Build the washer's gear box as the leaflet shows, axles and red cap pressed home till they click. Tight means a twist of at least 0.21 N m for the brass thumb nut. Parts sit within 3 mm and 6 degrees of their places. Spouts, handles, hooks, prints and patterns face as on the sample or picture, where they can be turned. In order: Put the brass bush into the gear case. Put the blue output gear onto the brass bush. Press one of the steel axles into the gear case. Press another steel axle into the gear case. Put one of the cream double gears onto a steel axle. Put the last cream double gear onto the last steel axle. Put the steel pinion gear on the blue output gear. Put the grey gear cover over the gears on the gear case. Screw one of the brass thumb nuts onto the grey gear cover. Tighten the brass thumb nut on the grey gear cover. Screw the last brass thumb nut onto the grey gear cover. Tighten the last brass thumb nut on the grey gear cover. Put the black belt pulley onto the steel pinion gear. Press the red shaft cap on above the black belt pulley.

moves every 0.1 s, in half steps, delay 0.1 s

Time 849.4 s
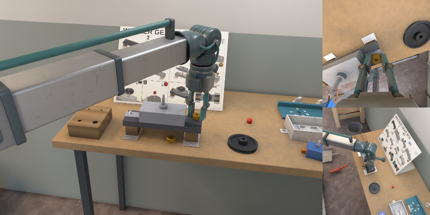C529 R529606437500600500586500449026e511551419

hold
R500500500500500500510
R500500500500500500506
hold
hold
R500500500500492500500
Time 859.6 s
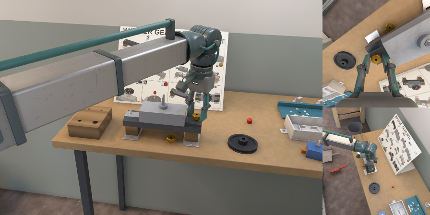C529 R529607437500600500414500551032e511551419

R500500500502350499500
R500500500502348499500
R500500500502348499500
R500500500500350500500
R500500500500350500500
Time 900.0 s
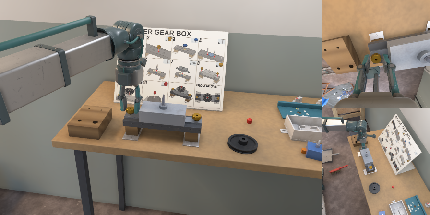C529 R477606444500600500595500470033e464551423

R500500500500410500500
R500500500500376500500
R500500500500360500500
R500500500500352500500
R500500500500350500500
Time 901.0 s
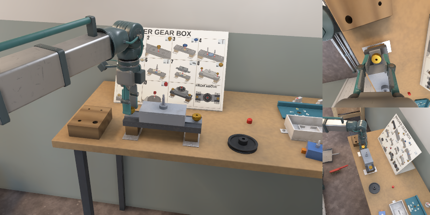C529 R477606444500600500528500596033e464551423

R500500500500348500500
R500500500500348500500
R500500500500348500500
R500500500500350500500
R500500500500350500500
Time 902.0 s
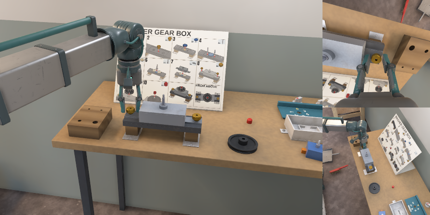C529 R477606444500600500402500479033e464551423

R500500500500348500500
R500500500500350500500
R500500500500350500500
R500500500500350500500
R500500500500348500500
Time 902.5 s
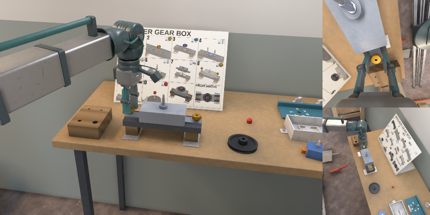C529 R477606444500600500468500405033e464551423

R500500500500350500500
R500500500500356500500
R500500500500396500500
R500500500500440500500
hold
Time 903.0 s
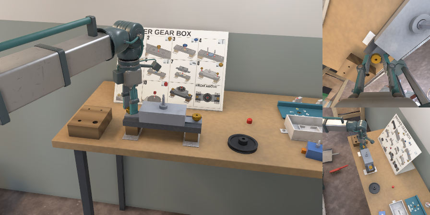C529 R477606444500600500561500420033e464551423

R500500500500490500467
hold
hold
hold
hold
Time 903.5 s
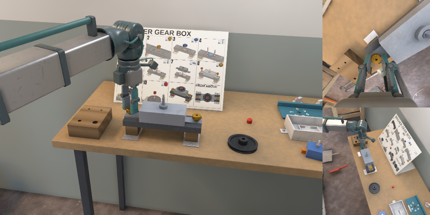C529 R477606445500600500570500428027e464551423

hold
hold
hold
R500500500500546500500
R500500500500592500500
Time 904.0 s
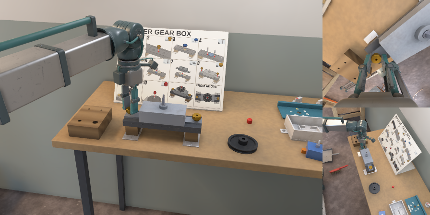C529 R477606445500600500570500428026e464551423

R500500500500630500500
R500500500500644500500
R500500500500648500500
R502500499500650500500
R502500499500650500500
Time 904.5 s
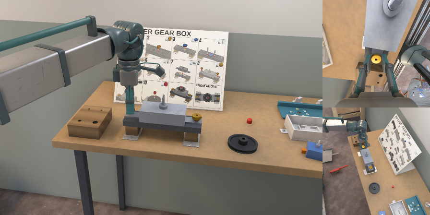C529 R477606445500600500499500400026e464551423

R502500499500650500500
R500500500500652500500
R500500500500652500500
R500500500500652500500
R502500499500650500500
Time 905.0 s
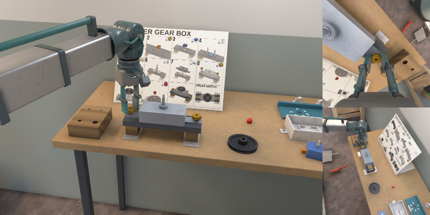C529 R477606445500600500413500450026e464551423

R502500499500650500500
R502500499500650500500
R500500500500652500500
R499500498500652500500
R499500498500652500500
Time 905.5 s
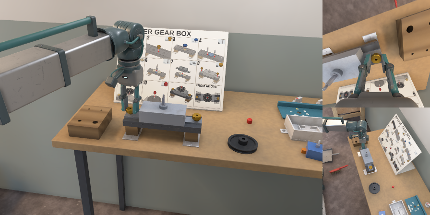C529 R477606445500600500413500549026e464551423

R500500500500650500500
R500500500500650500500
R500500500500650500500
R500500500500652500500
R500500500500652500500
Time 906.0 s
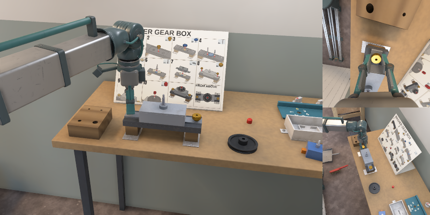C529 R477606445500600500497500600026e464551423

R500500500500652500500
R500500500500650500500
R500500500500650500500
R500500500500650500500
R500500500500652500500
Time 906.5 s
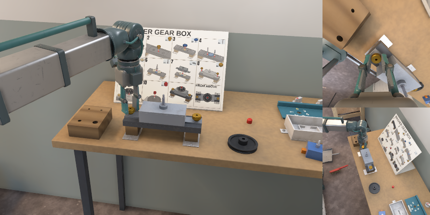C529 R477606445500600500585500553026e463551423

R500500500500644500500
R500500500501606502500
hold
hold
hold
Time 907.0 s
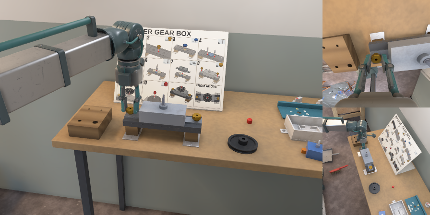C529 R477606445500600500596500473026e463551423

R500500500500504500500
hold
hold
hold
R500500500500500500510
R500500500500500500506
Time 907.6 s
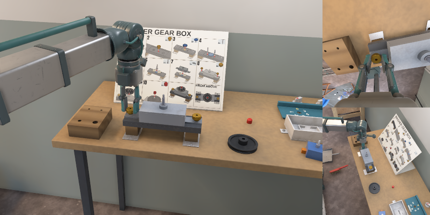C529 R477606445500600500595500469026e463551423

hold
hold
R500500500500492500500
R500500500500454500500
R500500500500410500500
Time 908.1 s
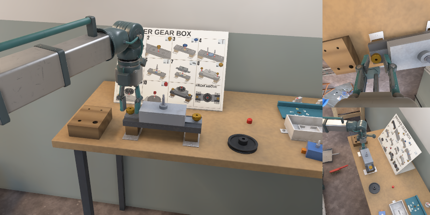C529 R477606445500600500596500471036e463551423

R500500500500376500500
R500500500500358500500
R500500500500352500500
R500500500500350500500
R500500500500350500500
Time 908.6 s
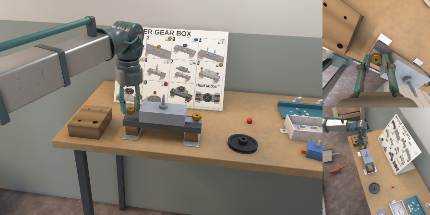C529 R477606445500600500584500554032e463551423

R500500500500350500500
R500500500500348500500
R500500500500348500500
R500500500500348500500
R500500500500350500500
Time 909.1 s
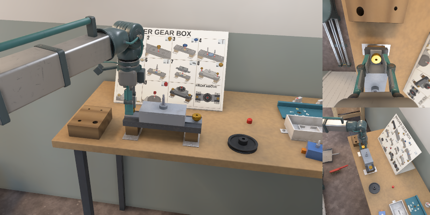C529 R477606445500600501497499600032e464551423

R500500500499350498500
R500500500499350498500
R500500500499348498500
R500500500500348500500
R500500500500348500500
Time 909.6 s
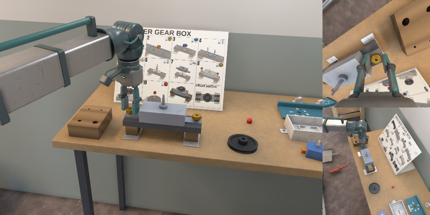C529 R477606444500600500413500548032e463551423

R500500500500350500500
R500500500500350500500
R500500500500350500500
R500500500500348500500
R500500500500348500500
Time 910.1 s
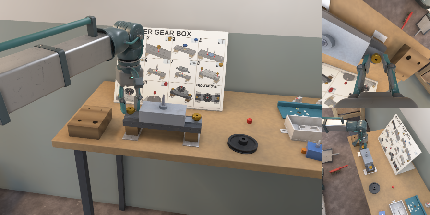C529 R477606444500600500414500450032e464551423

R500500500500348500500
R500500500500350500500
R500500500500350500500
R500500500500350500500
R500500500502348499500
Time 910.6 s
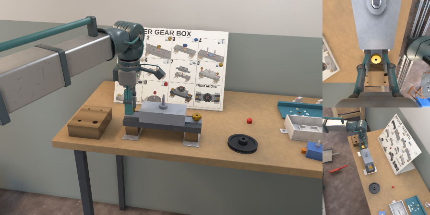C529 R477606444500600500499500400032e464551423

R500500500502356499500
R500500500500394500500
hold
R500500500500474500500
R500500500500492500467
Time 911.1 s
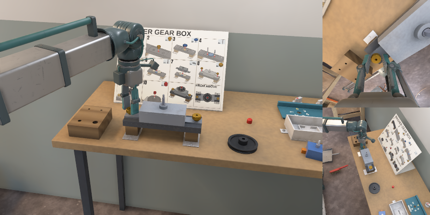C529 R477606444500600500568500427032e464551423

hold
hold
R500500500500500500500
hold
hold
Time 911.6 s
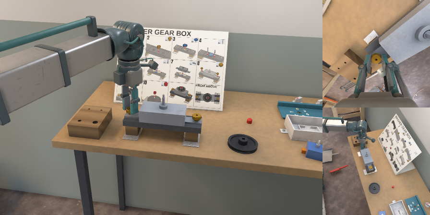C529 R477606445500600500570500428027e464551423

hold
hold
R500500500500546500500
R500500500500592500500
R500500500500628500500
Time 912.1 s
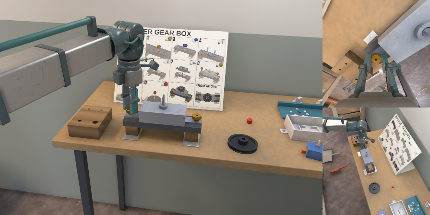C529 R477606445500600500561500421026e464551423

R500500500500642500500
R500500500500648500500
R500500500500650500500
R500502500500650500500
R500502500500650500500
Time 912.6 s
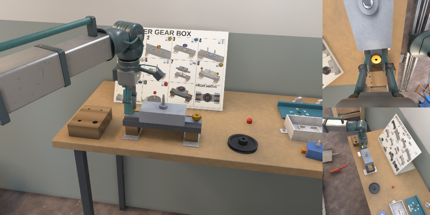C529 R477606445500600500469500405026e464551423

R500500500500652500500
R500500500500652500500
R500500500500652500500
R500500500500650500500
R500502500500650500500
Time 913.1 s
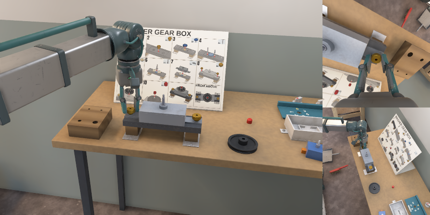C529 R477607445500600500402500478026e464551423

R500502500500650500500
R500500500500652500500
R500500500500652500500
R500500500500652500500
R500500500500650500500
